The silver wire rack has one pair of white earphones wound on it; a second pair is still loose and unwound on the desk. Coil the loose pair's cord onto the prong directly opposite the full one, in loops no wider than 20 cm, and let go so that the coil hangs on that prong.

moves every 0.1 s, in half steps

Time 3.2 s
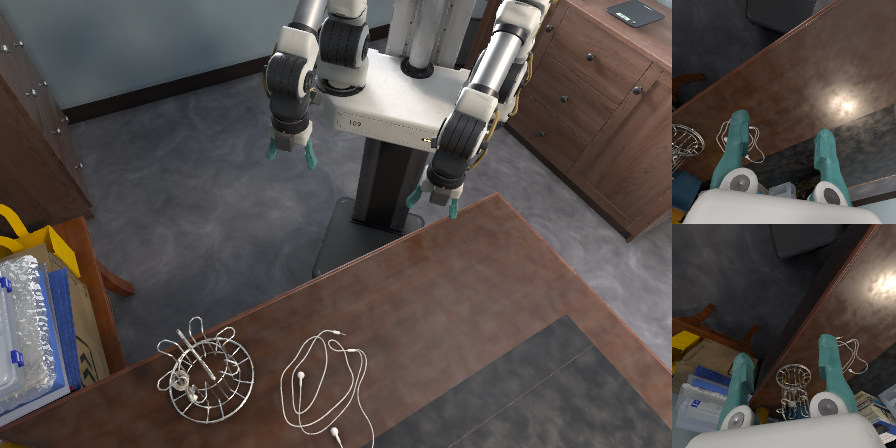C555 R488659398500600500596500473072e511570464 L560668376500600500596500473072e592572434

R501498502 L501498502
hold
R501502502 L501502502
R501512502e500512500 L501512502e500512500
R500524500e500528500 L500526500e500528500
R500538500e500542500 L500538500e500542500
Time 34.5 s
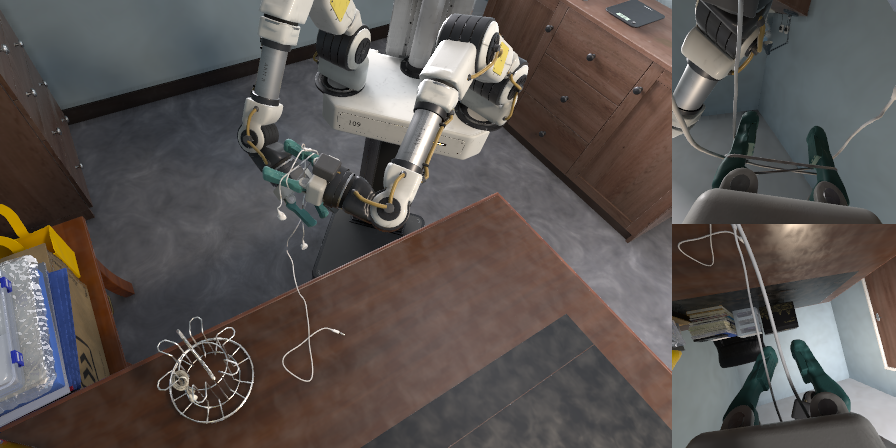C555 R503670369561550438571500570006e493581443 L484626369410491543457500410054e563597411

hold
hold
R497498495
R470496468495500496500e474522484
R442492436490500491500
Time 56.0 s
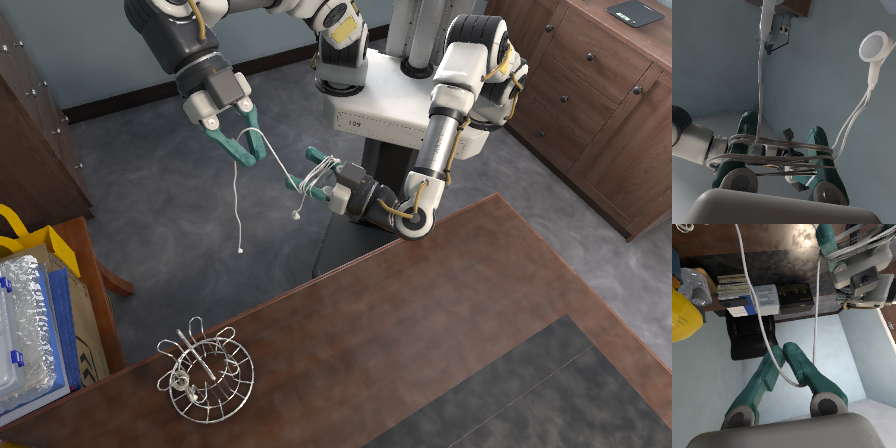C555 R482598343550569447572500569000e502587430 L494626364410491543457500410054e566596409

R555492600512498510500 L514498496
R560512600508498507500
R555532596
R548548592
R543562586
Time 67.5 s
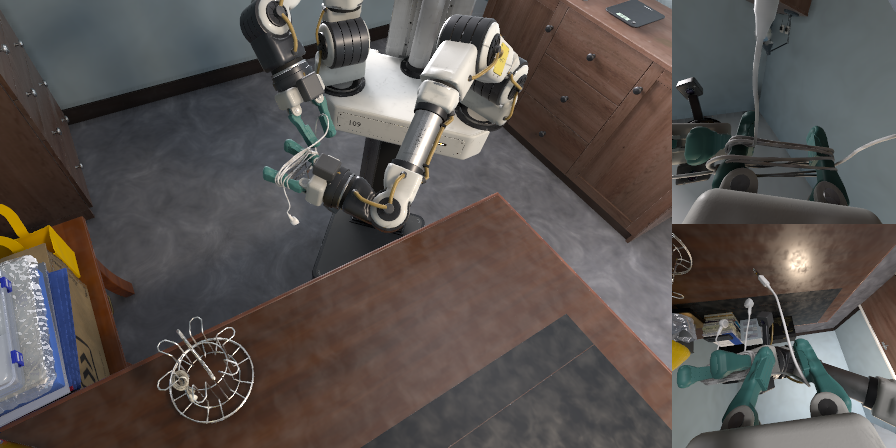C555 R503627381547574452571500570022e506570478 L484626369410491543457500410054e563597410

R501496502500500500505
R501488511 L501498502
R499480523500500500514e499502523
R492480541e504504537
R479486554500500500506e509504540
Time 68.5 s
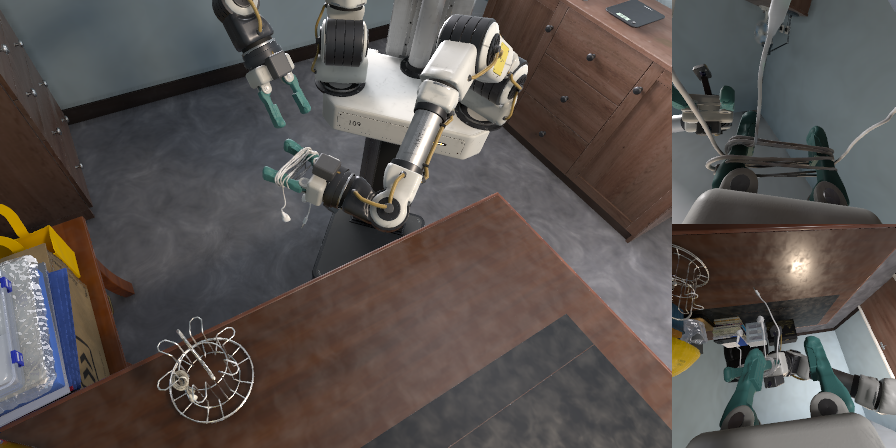C555 R489627394547574452572500570043e509570481 L484626369410491543457500410054e563597410

hold
R501498502
hold
hold
hold
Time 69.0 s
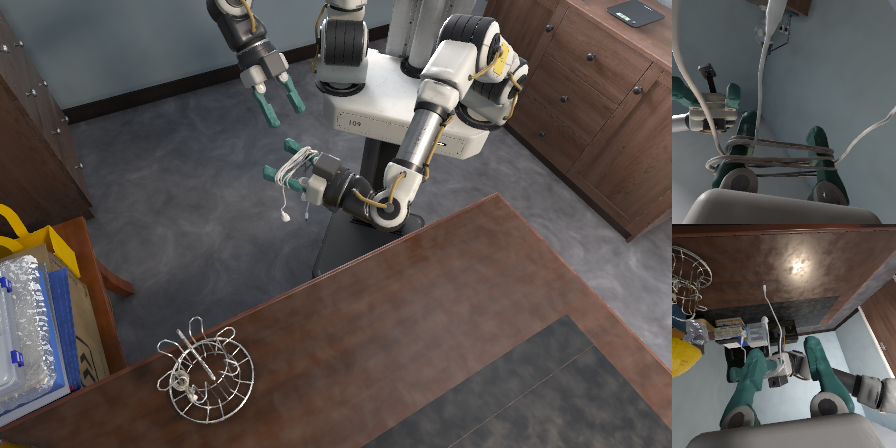C555 R487627394547574452572500570043e509570480 L484626369410491543457500410054e563597410

hold
hold
hold
hold
hold
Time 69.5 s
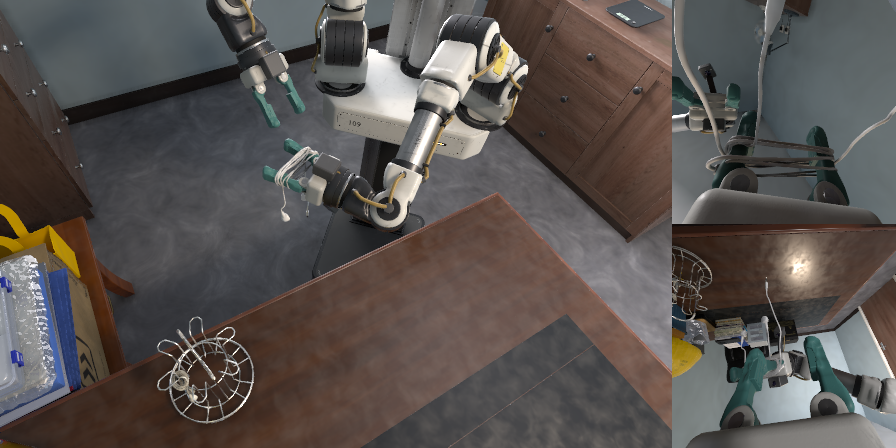C555 R487627394547574452572500570043e509570480 L484626369410491543457500410054e563597410

hold
hold
hold
hold
hold
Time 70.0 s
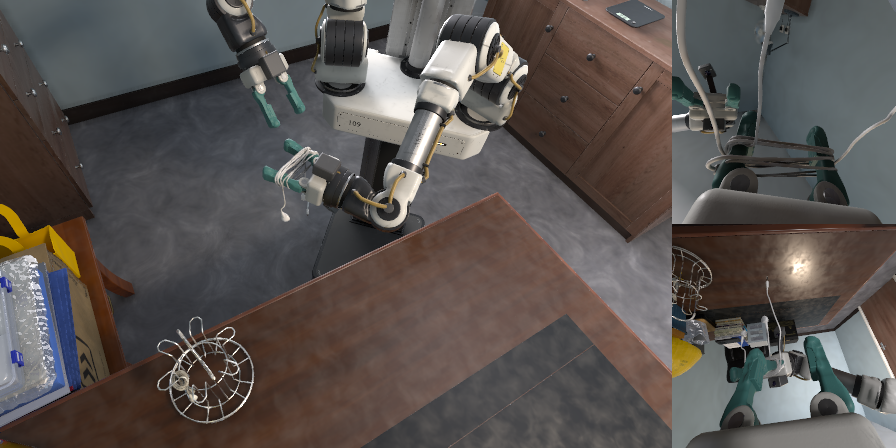C555 R487627394547574452572500570043e509570480 L484626369410491543457500410054e563597410

hold
hold
hold
hold
hold
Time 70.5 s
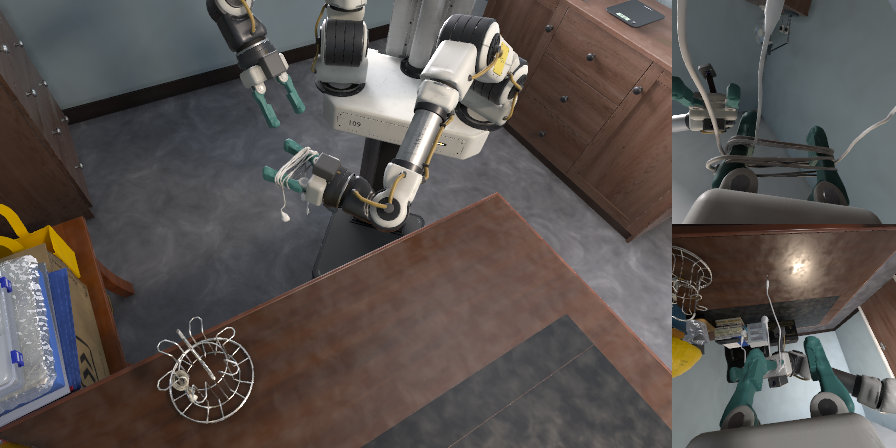C555 R487627394547574452572500570043e509570480 L484626369410491543457500410054e563597410

hold
hold
R501514496497500497506 L504498501500500500489
R500534487493500494521
R496558478487500488500
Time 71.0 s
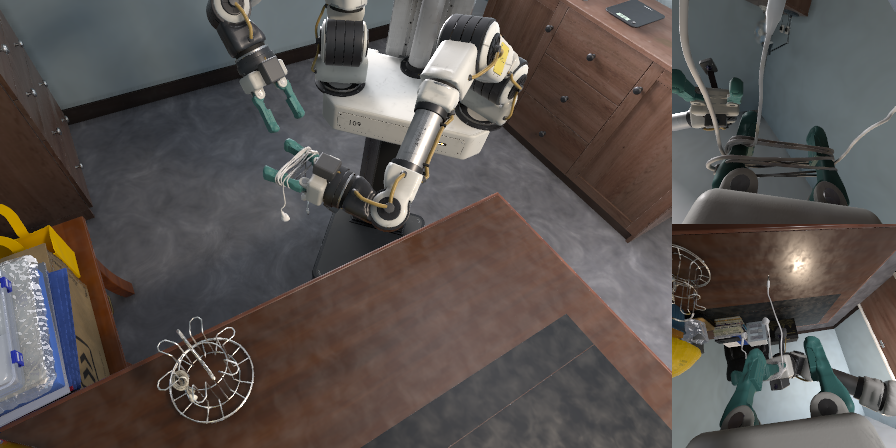C555 R487631393548572450572500570043e509570477 L484626369410491543457500410052e563597410

R496574472484500483529
R500584466482500482500
R507584462484500485500
R517578459485500487500
R525574458486502490500
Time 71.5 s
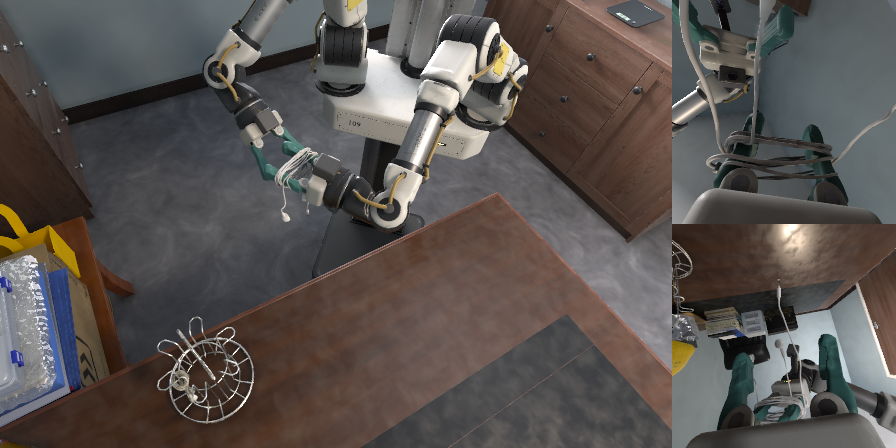C555 R488651383558557442571499571072e508574452 L484626369410491543457500410043e563597410

R536568457488502492500
R544560457492502493500
R554544460495500494500
R561530464
R555518471
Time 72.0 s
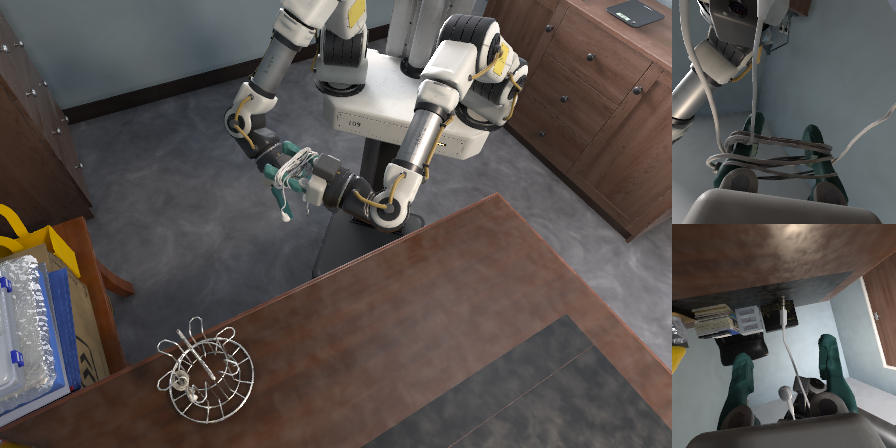C555 R498666372561550439571499570072e508581437 L484626369410491543457500410043e563597411

R543510482
R524502490
L501498502
hold
R501498502500500500460
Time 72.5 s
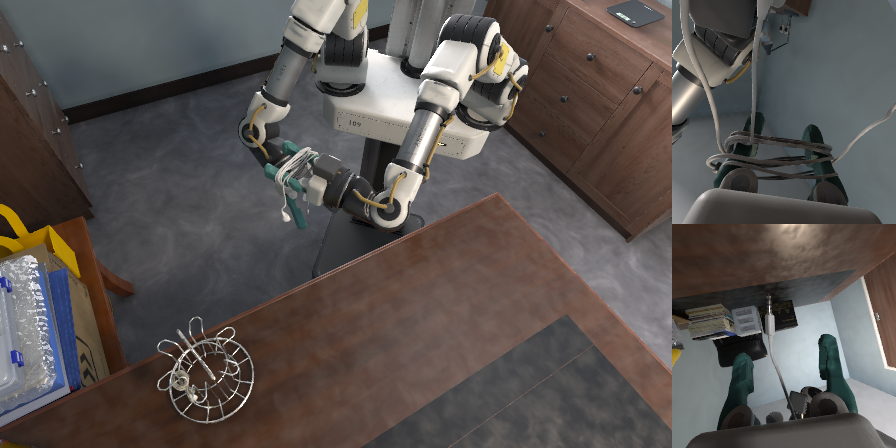C555 R504667369561550438571500570072e510581437 L484626369410491543457500410043e563597410

R501498502500500500460
R501498502500500500460
R501498502499500502460
R501498502499500502460
R504498501500500500468
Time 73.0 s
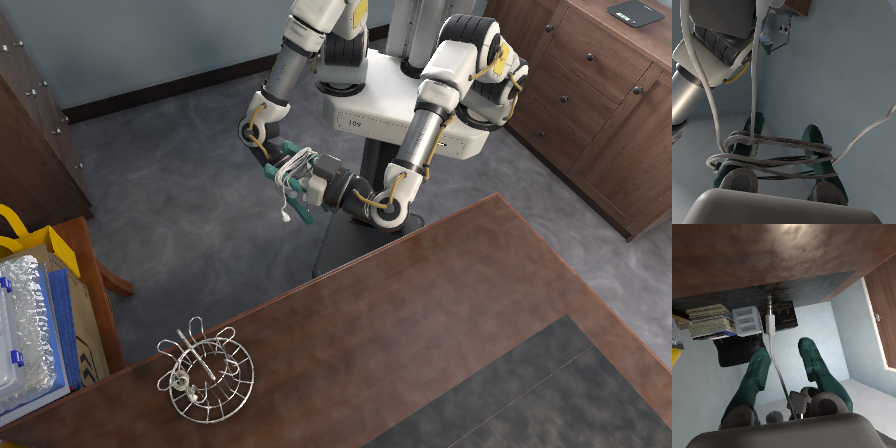C555 R504667369561550438571500570026e510581437 L484626369410491543457500410043e563597410

hold
hold
R496498499498500499500
R474498482497500497500
R451500460495500494500
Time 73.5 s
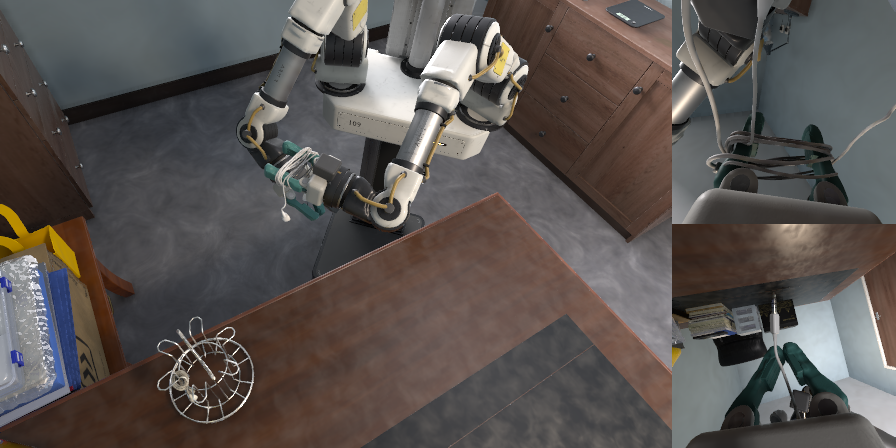C555 R502667368561549438571500570000e509582435 L484626369410491543457500410043e563597410

R444500437493500494500
R448496424492500493500
R457482420492502493500
R463466422492502493500
R466444425
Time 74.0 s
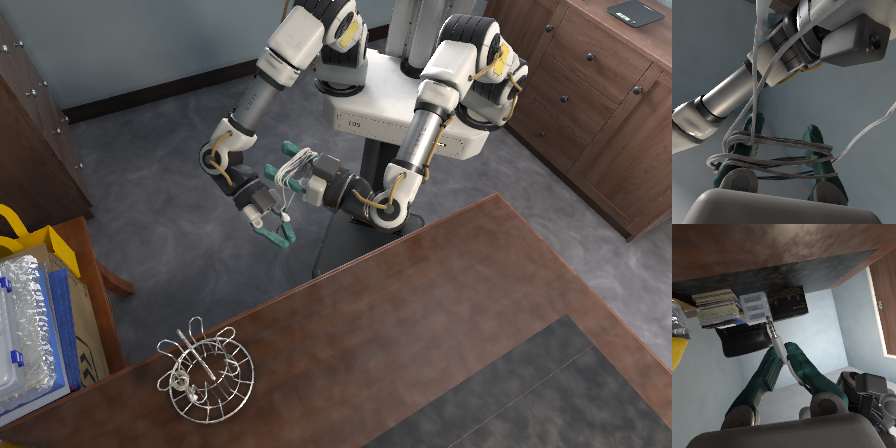C555 R489664349564542436571500570000e502593424 L484626369410491543457500410043e563597411

R470428433
R476410442
R480400454
R488392469499502502500
R494392484503502503500
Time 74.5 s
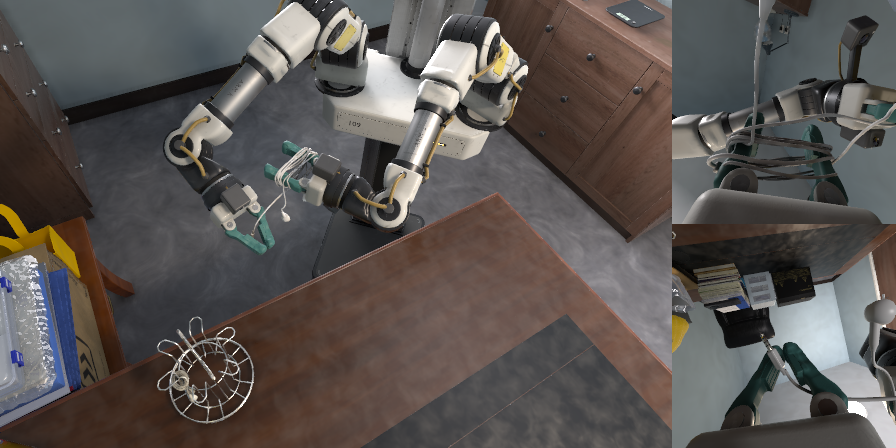C555 R482642335564541435571500570000e500594424 L484626369410491543457500410043e563597411

R500396500508500509500
R500404515512500514500
R501416532517500520500
R502426549522500523500
R504442564524500524500
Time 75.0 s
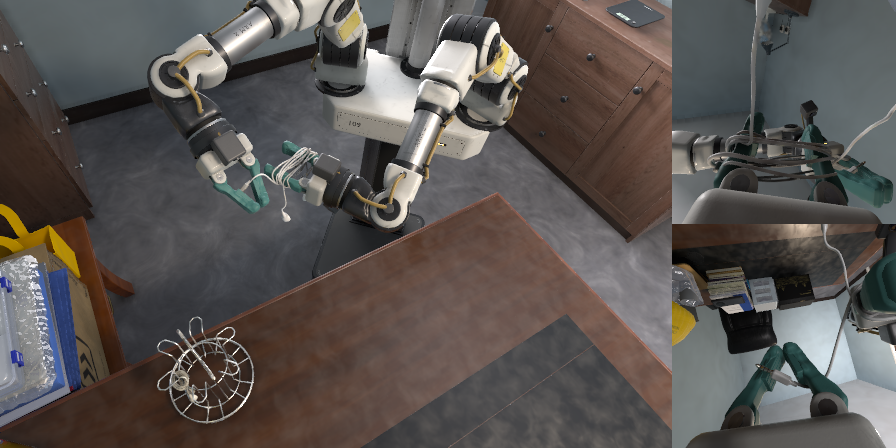C555 R481619340557558441572500570000e504586431 L484626369410491543457500410043e563597411

R505454575524500524500
R509472580521498519500
R516486584516498515500
R530500580510500509500
R543506578
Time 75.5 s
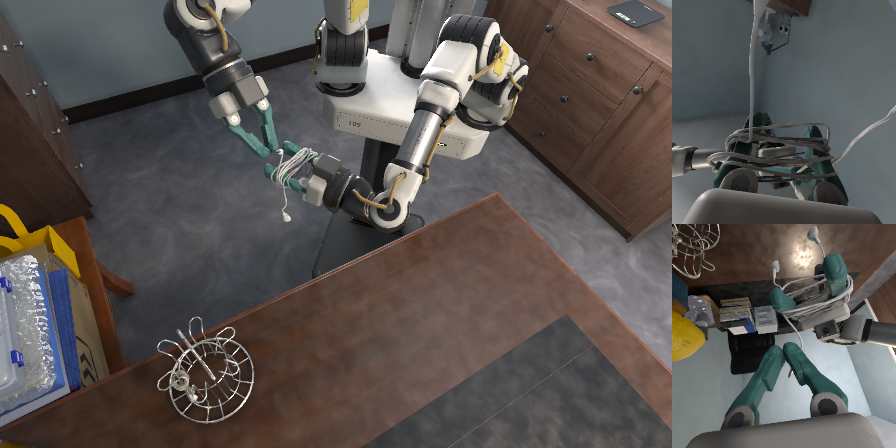C555 R484613359547574451572500569000e511576446 L484626369410491543457500410043e563597410

R554514569502498501500
R558518557
R555522546
R545520537502498501518
R527512523
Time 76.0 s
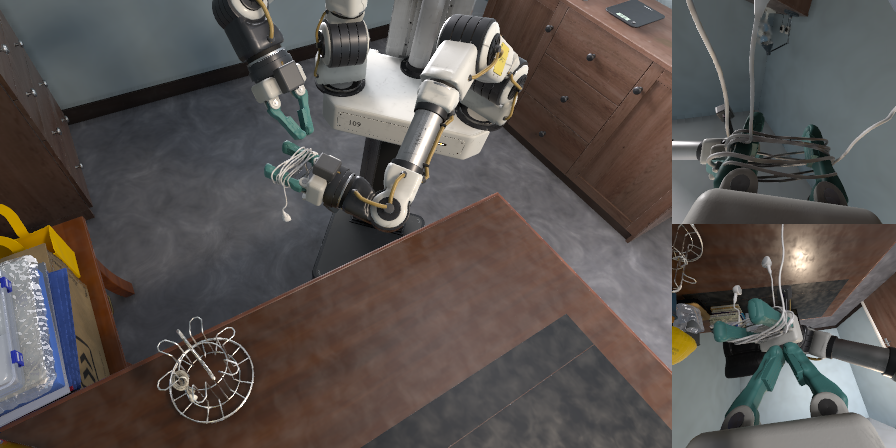C555 R497617373547574452572500570000e510570467 L484626369410491543457500410043e563597410

hold
R503500503
hold
hold
R503498505
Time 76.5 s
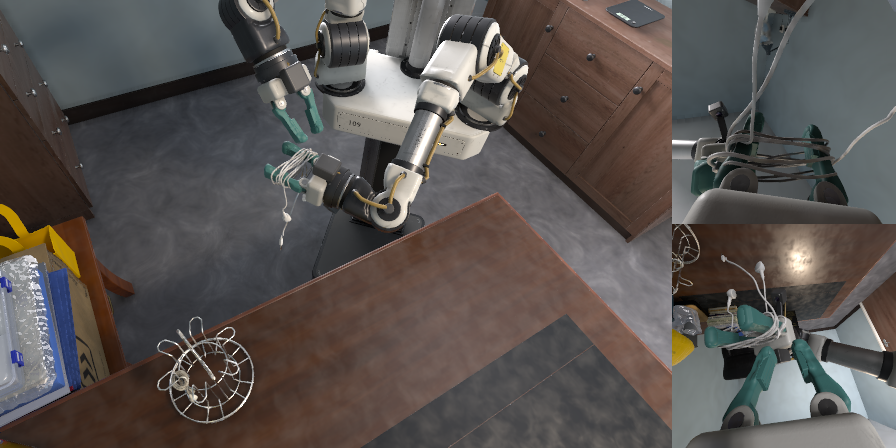C555 R498618374547574452571500570018e510570468 L484626369410491543457500410043e563597410

R505500510
R509504517500500500504
R516512530
R519518541500500500513
R512522552
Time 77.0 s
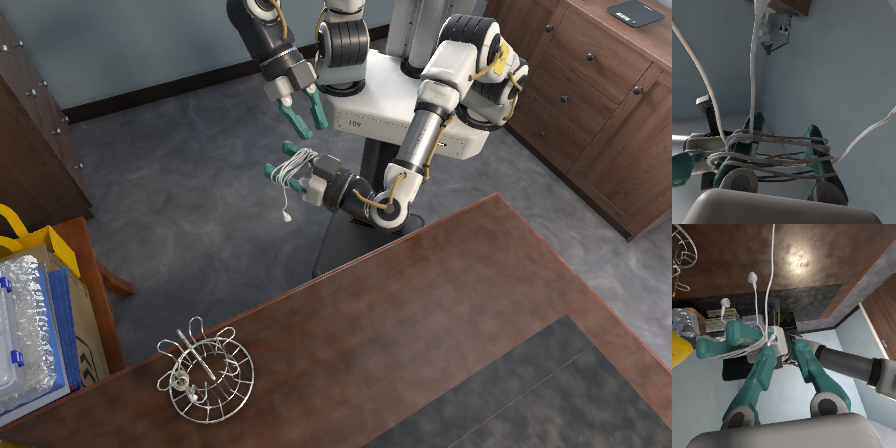C555 R500621379547574452571500570019e508570475 L484626369410491543457500410043e563597410

R500522554500500500518
R476518553e500502534
R455512551e510500516
R451506539e513498498
R459500525e512498487
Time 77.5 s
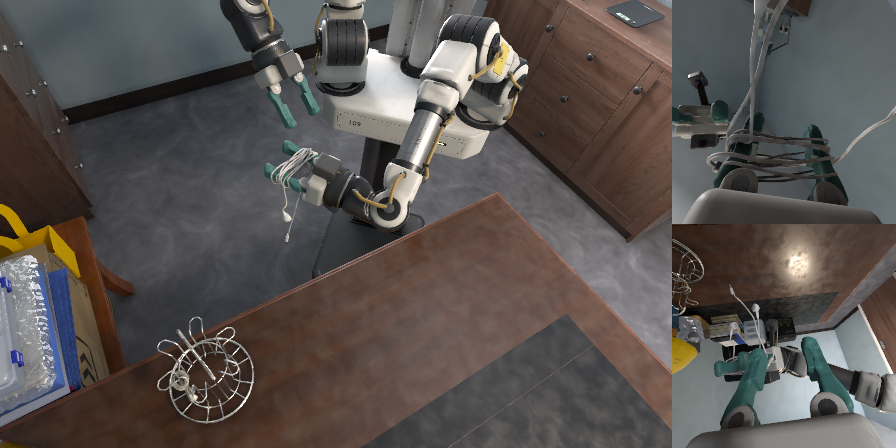C555 R493625392547574452572500570037e509570483 L484626369410491543457500410043e563597410

R476498510
R493498504501500502503
R501498502499500502503
R503498503500500500503
R504498501500500500503
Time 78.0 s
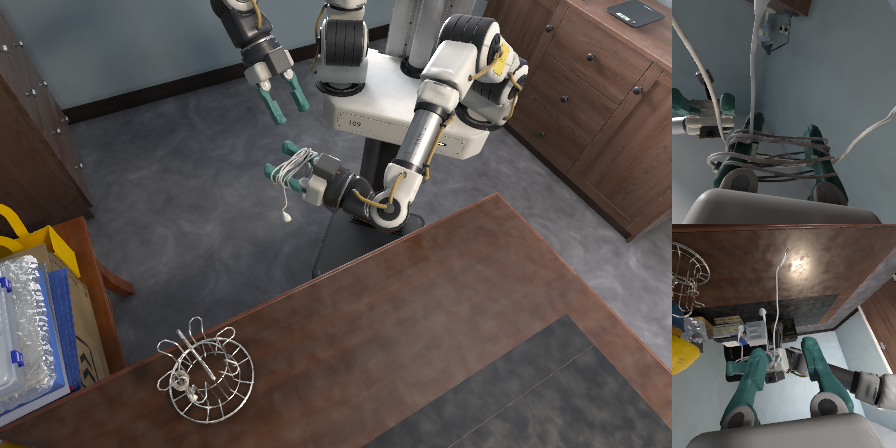C555 R490625393547574452572500570040e509570482 L484626369410491543457500410043e563597410

R502498501
hold
hold
hold
hold
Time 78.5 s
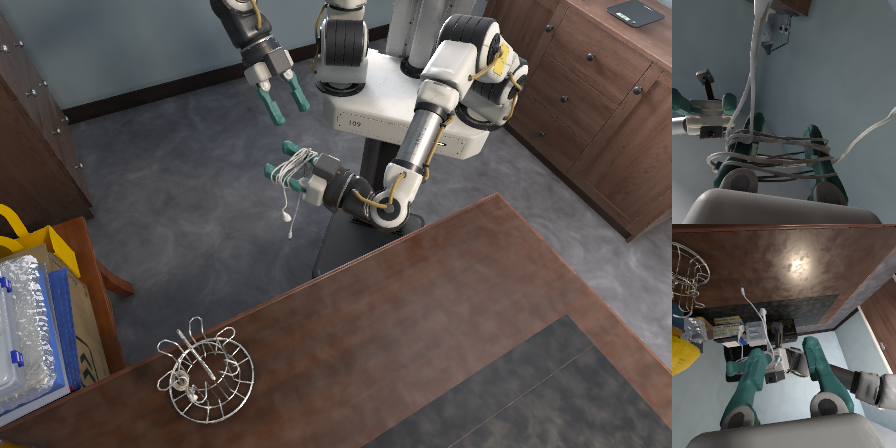C555 R490625393547574452572500570040e509570482 L484626369410491543457500410043e563597410

hold
hold
R501512498499500498500
R497530495495500494500
R495556490490500491500
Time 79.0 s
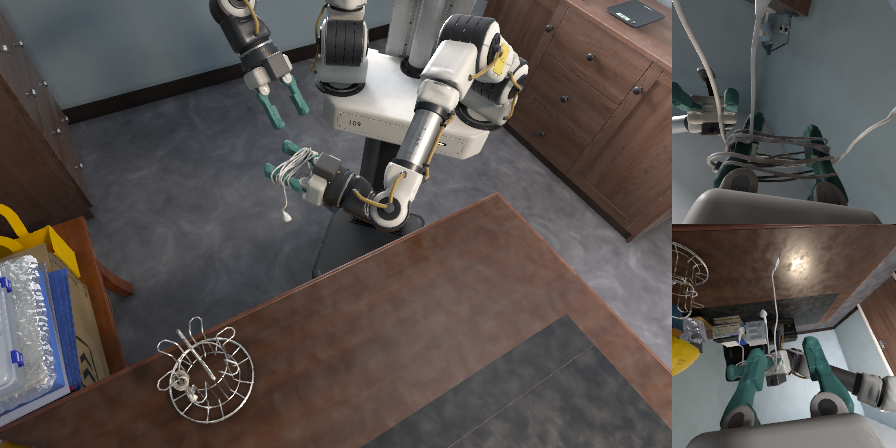C555 R489628392548573451571500570040e509570479 L484626369410491543457500410043e563597410

R491574487487500488500
R488586484486500485500
R489590482485500487500
R494592479485502487500
R499592477487502488503
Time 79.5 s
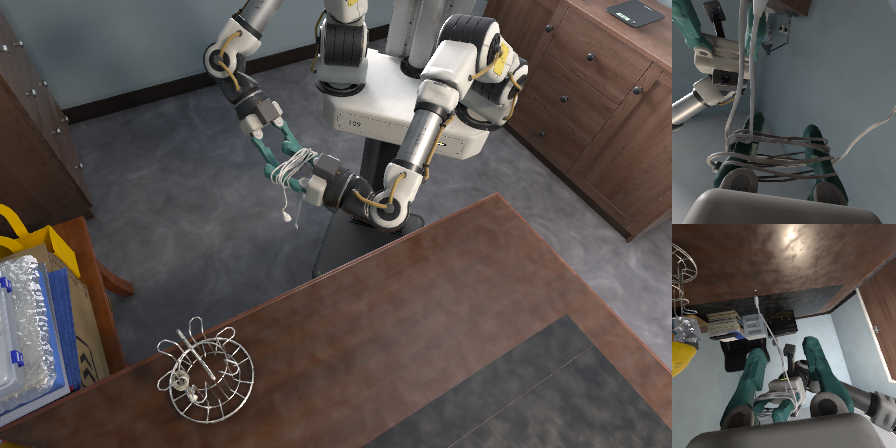C555 R486650387557560443571499570040e508572456 L484626369410491543457500410043e563597410

R502590473488502490503
R502586473488500490500
R501566482490500493500
R501544490
R501520496497502497500
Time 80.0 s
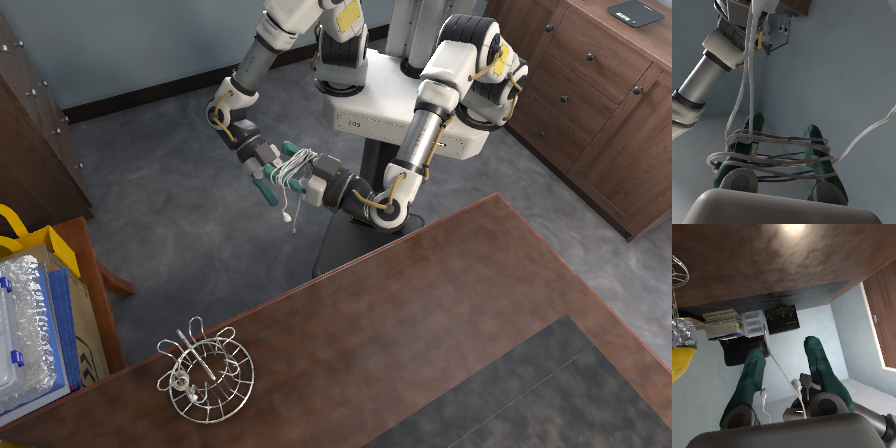C555 R486669382561551439571500570043e502583435 L484626368410491543457500410043e563597411

R504504499
R504498501500500500500
hold
hold
hold
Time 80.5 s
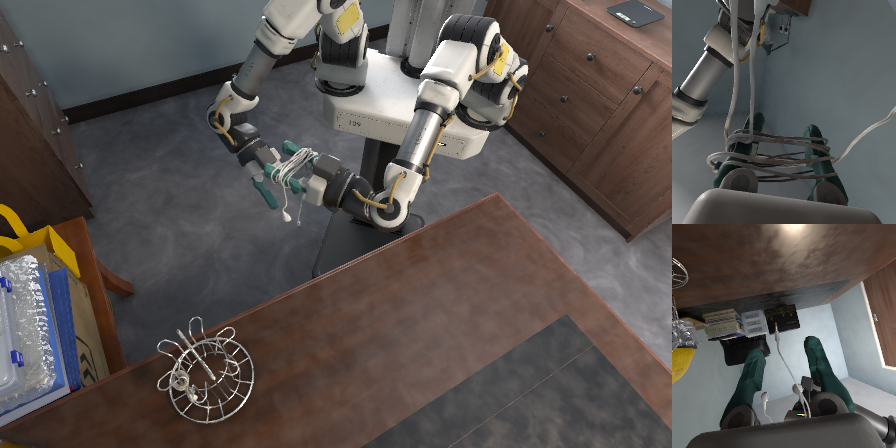C555 R486670381561550438571500570043e502584434 L484626369410491543457500410043e563597410

hold
hold
hold
hold
hold
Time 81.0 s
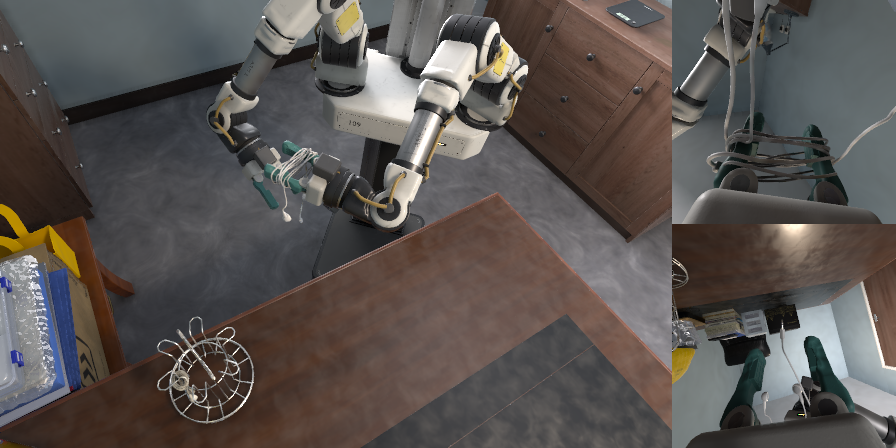C555 R486670381561550438571500570043e502584434 L484626369410491543457500410043e563597410

hold
hold
hold
hold
hold
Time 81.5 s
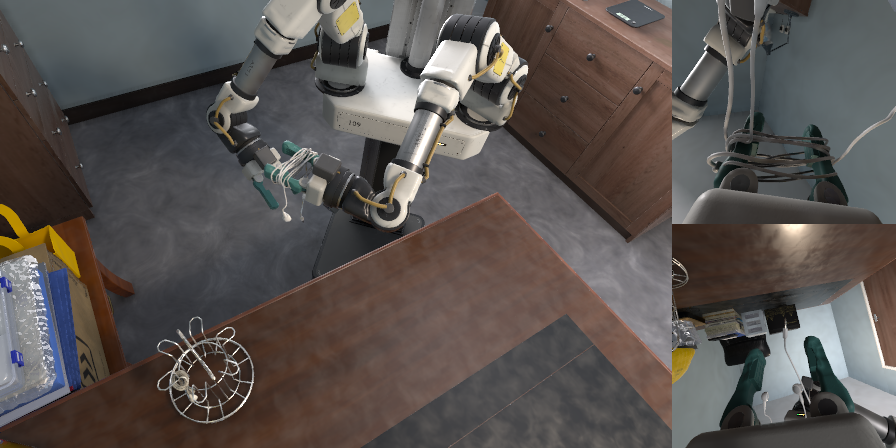C555 R486670381561550438571500570043e502584434 L484626369410491543457500410043e563597410

hold
hold
hold
hold
R510504495500500500496
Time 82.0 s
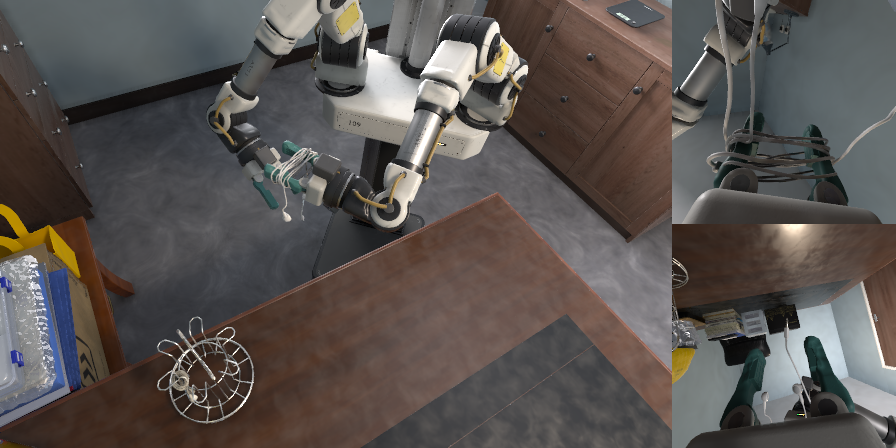C555 R486670381561550438571500570043e502584434 L484626369410491543457500410043e563597410

R519512487500500500490
R529520481
R534524477499500502489
R532520476
R528510477
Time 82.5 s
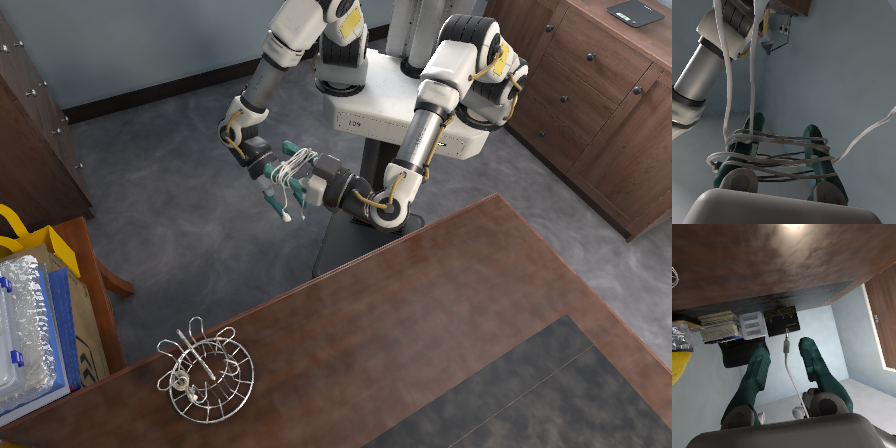C555 R492675376561550438571500570032e503586431 L484626369410491543457500410043e563597410

R522502482
R519500487
R511498493
hold
hold
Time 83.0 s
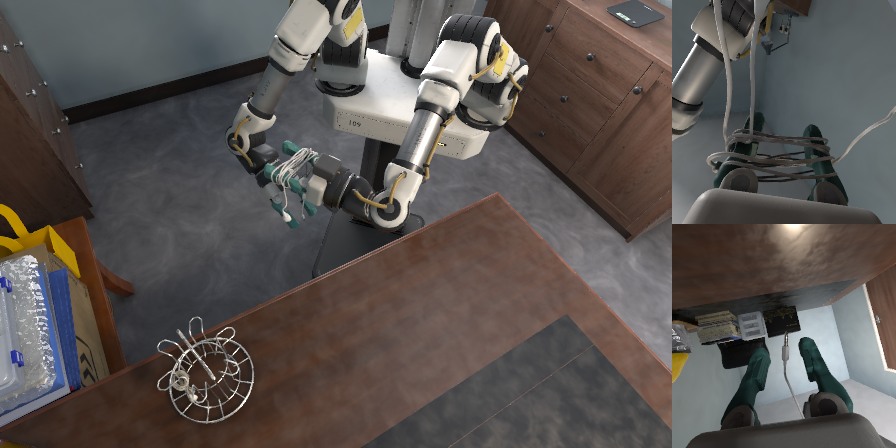C555 R496676372561550438571500570032e505587430 L484626369410491543457500410043e563597410

R503498503500500500467
hold
hold
hold
hold
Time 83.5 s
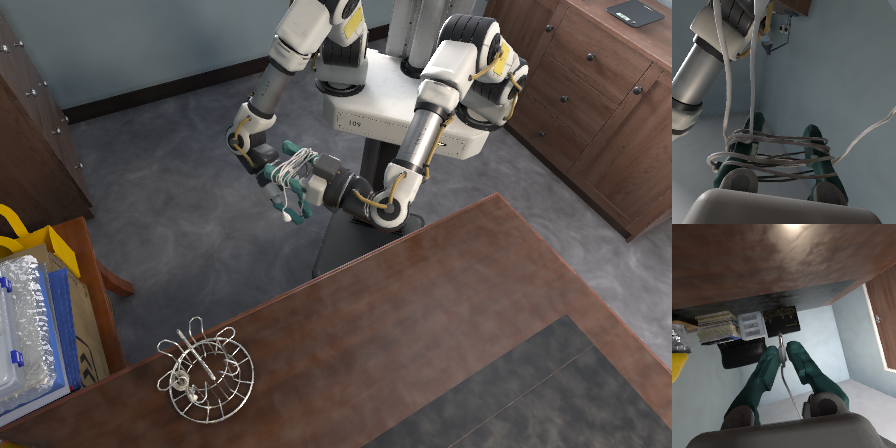C555 R496676373561550438571500570000e505587430 L484626369410491543457500410043e563597410

hold
hold
hold
R502498501500500500518
hold
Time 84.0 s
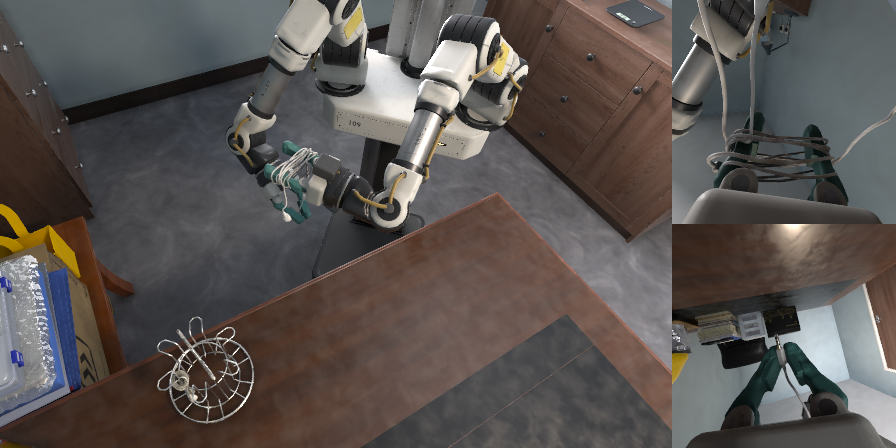C555 R496676372561550438571500570000e505587430 L484626369410491543457500410043e563597410

hold
R501498502
hold
hold
R502496501
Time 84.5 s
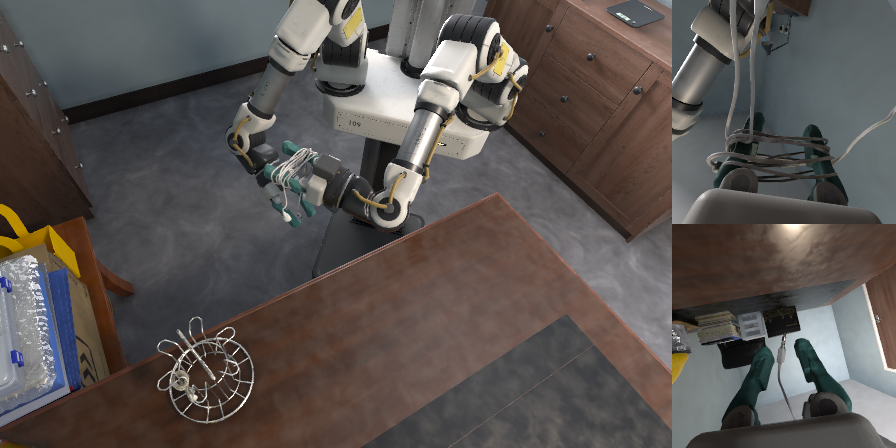C555 R496676373561550438571500570024e505587430 L484626369410491543457500410043e563597410

R500486500
R498476499
R498470499
R500470500
R500480500
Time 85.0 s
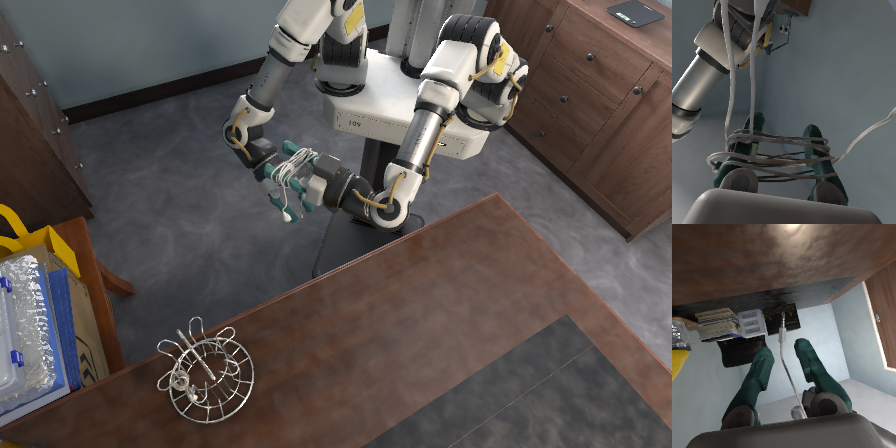C555 R495671372561550438571500570024e506584433 L484626369410491543457500410043e563597410

hold
hold
hold
hold
hold
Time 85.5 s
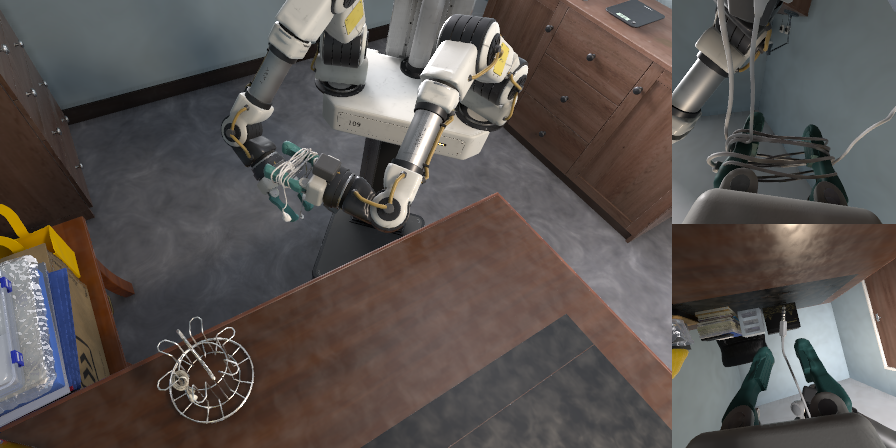C555 R495670372561550438571500570024e506584433 L484626369410491543457500410043e563597410

hold
hold
hold
hold
hold
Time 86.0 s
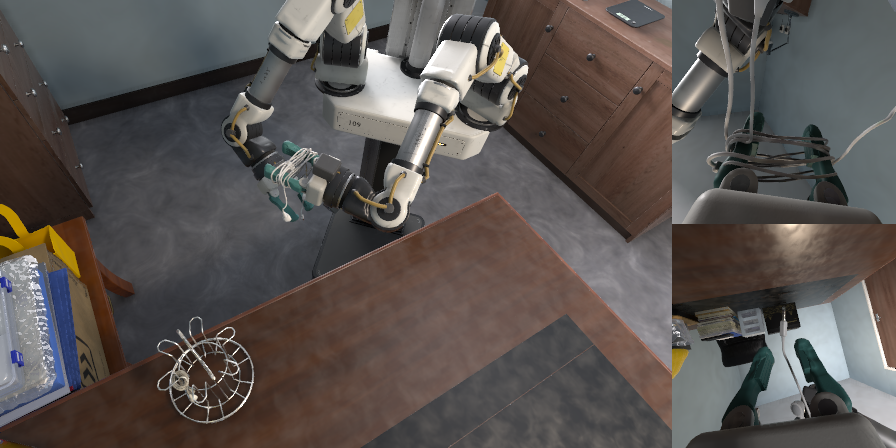C555 R495670372561550438571500570024e506584433 L484626369410491543457500410043e563597410

R499498504
R496498507500500500476
hold
hold
hold
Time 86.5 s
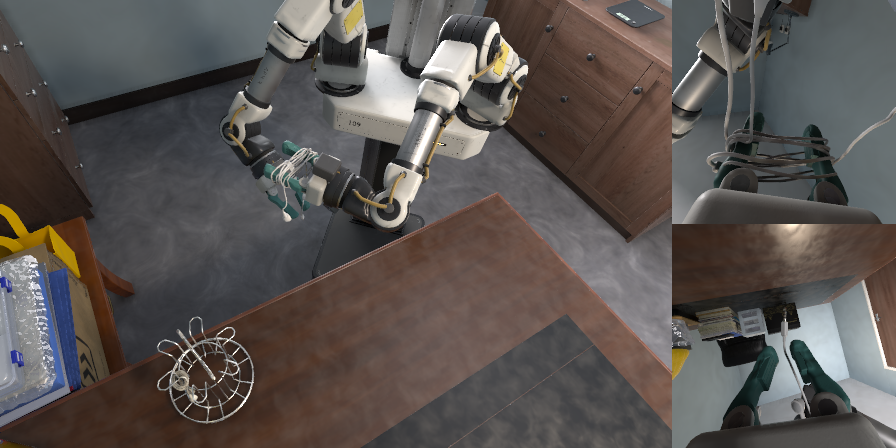C555 R494670373561550438571500570003e505584433 L484626369410491543457500410043e563597410

hold
hold
hold
hold
hold
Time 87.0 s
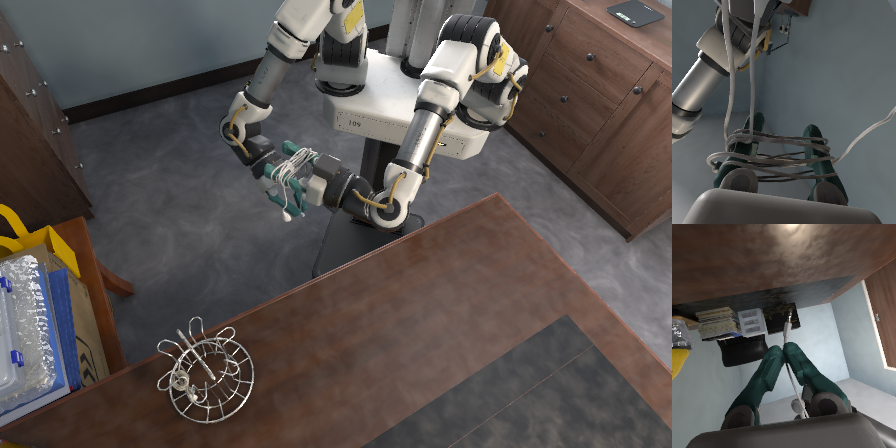C555 R494670373561550438571500570000e505584433 L484626369410491543457500410043e563597410

hold
R498500479498500499500 L503498503495500503500
R493498454497500497500 L503498503488498505500
R483494430497500497500 L502498501481498509500
R476488420497500497500 L502498501476498511500e491506502
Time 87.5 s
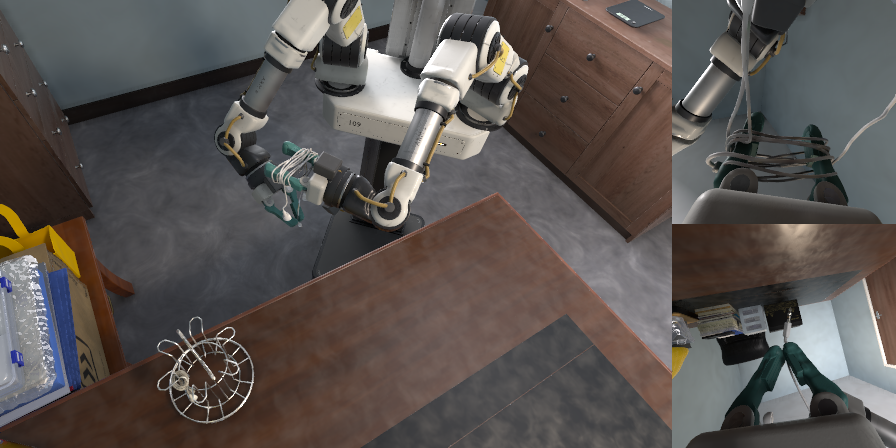C555 R492670364562548438571500570000e504587429 L484626369410491543458492410043e563597411

R474472415495502496500 L502498501473498515500
R473456417495502496500 L501498502471498514500
R471438422 L503496505469496514500
R473426429497502497500 L503496505469496514500
R476414441 L503498503470498516500
